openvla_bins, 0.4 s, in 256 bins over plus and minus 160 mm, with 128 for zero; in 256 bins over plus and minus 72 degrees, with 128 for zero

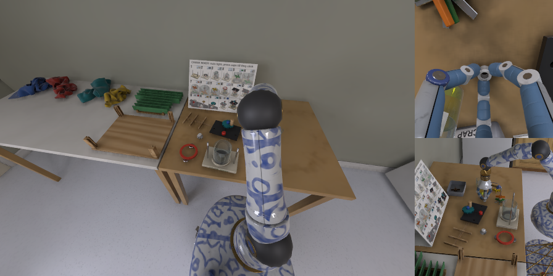R 248 3 782, -1 63 77, -53 -66 54, 14, tips 0 -14 146, 13 8 146, -13 7 146. Base. Camera 624, 0 -63 -77

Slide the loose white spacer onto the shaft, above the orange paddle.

128 117 116 128 128 128 1 128 128 128 128 128 128 128 128 128 128 128 128
